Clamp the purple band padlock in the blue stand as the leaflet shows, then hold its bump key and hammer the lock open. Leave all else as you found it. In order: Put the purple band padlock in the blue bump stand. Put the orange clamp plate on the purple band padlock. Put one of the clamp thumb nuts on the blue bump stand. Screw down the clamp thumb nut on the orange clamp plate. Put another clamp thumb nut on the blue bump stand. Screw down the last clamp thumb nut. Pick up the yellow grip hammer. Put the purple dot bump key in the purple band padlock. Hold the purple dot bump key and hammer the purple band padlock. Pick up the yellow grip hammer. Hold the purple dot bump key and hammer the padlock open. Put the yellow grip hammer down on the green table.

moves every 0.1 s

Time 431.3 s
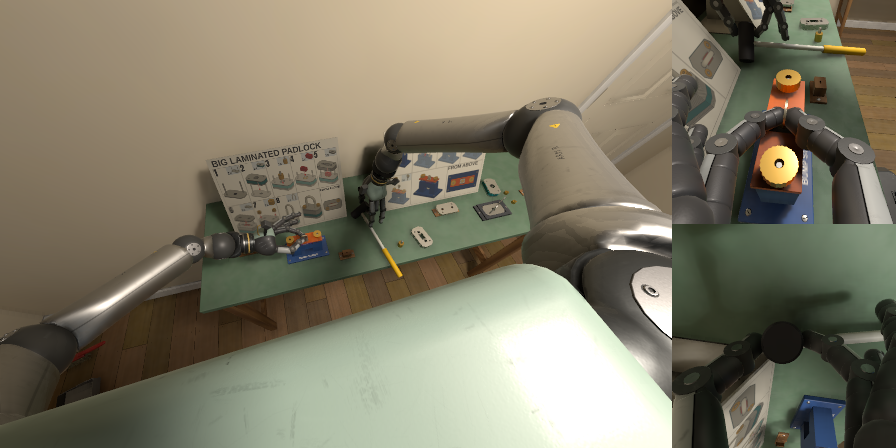C558 R529672377483599500546508411028t500475645i523579644m500521647r477579644e589560335 L473661337589534529530504405000t500509644i523424646m500495647r477424646e381601251 E484558

R500500499501500499500r500502499 Lt500492496i500499500m500517491
Lt500491496m500518490r500499500
R500499499500500500500t500505499i500501500
Lt500489495m500521488
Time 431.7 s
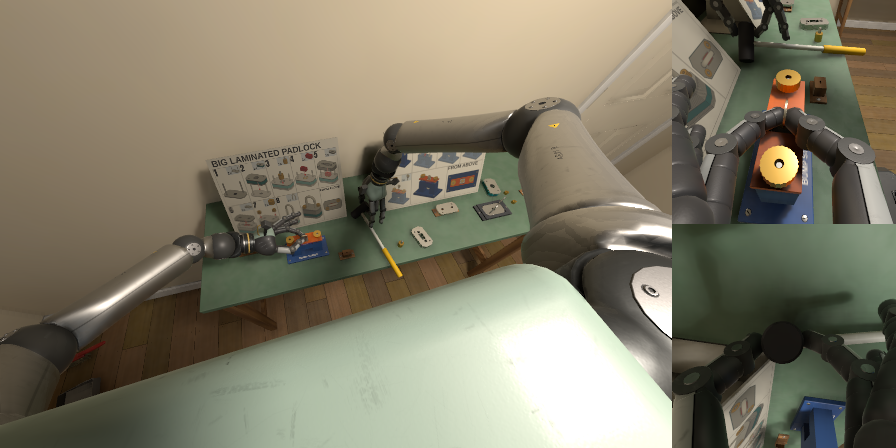C558 R529673377484599500546508411028t500475645i523581644m500521647r477581644e588560335 L473661337589534529530504405000t500509644i523423646m500495646r477422645e381601251 E484558

Lt500486494m500524486
R501500499 Lt500489495i500502500m500521489r500502501
R503502500501501498500 Lt500490495i500501500m500520489
R505504500501502496500 Lt500488494m500523487r500501500
R505505500500502495500 Lt500486493i500498500m500526484r500499499
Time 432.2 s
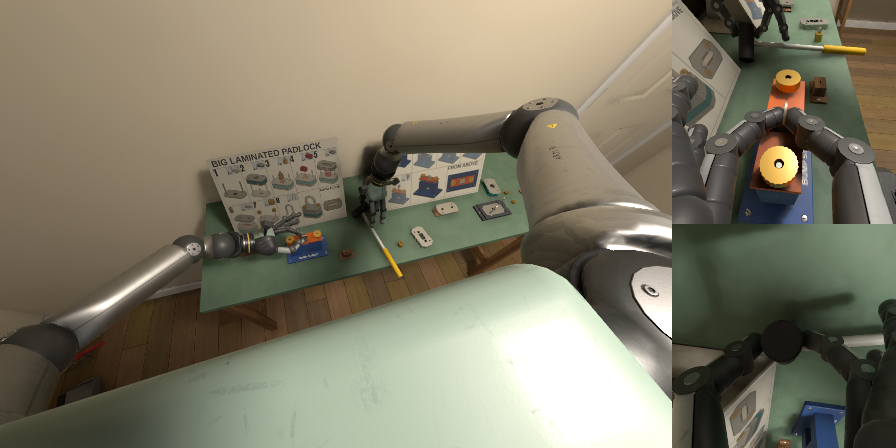C558 R530674378486599501545507411028t500475645i523581644m500521647r477581644e587561335 L473661337589534529530504405000t500508644i523424646m500495646r477424646e381601251 E484558

R505506501500502495500 Lt500484492m500529482
R505506501499501496500 Lt500490495i500501500m500521489r500499500
R505506500499501497500 Lt500492497i500501500m500516492
R505506500499501497500
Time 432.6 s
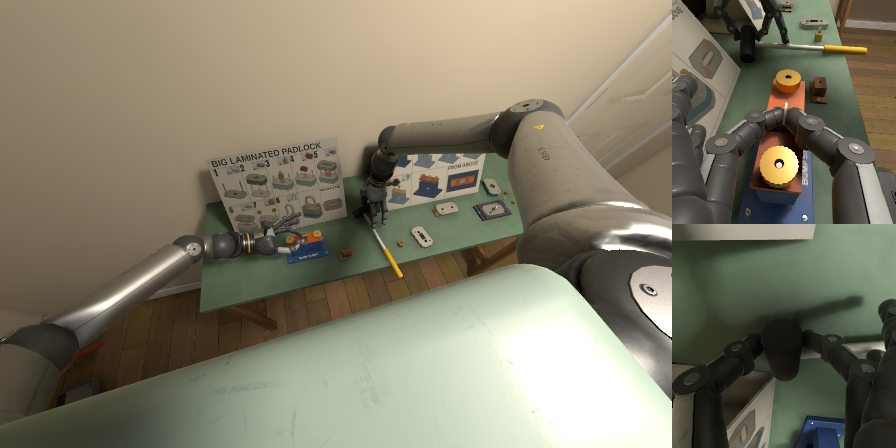C558 R533677379492600500543504410028t500475645i523581644m500521647r477581644e584562336 L473661337589534529530504405000t500509644i523424646m500495647r477422645e381601251 E484558

R505507500499501497500 Lt500491496m500518490
R504507500498501498500 Lt500488494i500499499m500521488
R503507499498501498500 Lt500486493m500524486
R502505499 Lt500492496m500516491
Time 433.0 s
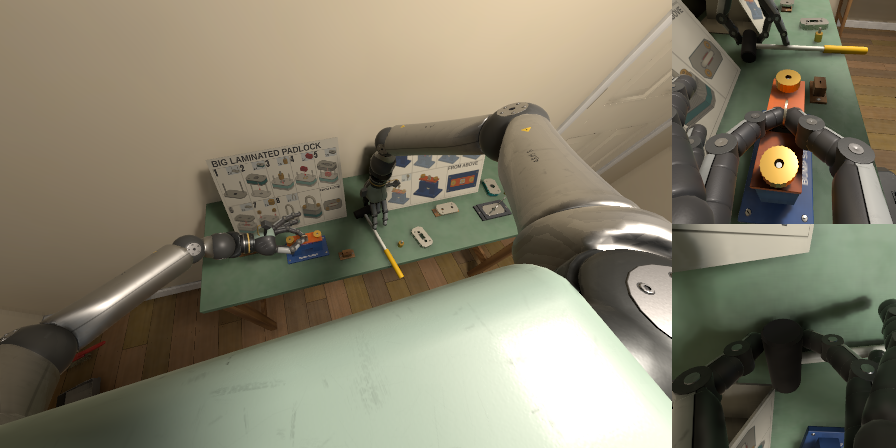C558 R534680379496600497541499409028t500475645i523581644m500521647r477583643e580564337 L473661337589534529530504405000t500508644i523423645m500495646r477423646e381601251 E484558

hold
hold
Ri500501499r500499501
Rt500502500m500496499
Rt500499500i500500501m500500501r500499500
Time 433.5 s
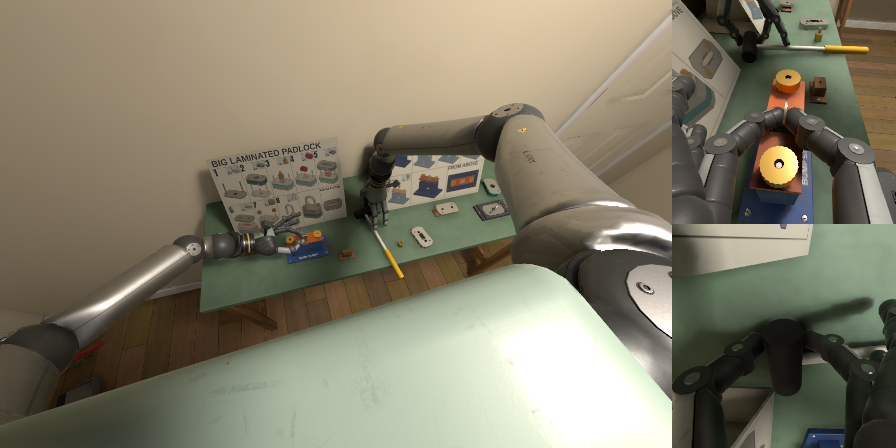C558 R534680379496600496541498409028t500475645i523581643m500522647r477583643e579564337 L473661337589534529530504405000t500509644i523423645m500494646r477423646e381601251 E484558

Ri500500501m500501500r500499500
Rt500499500
Rt500499500i500499500m500500499
Rt500498500m500502500
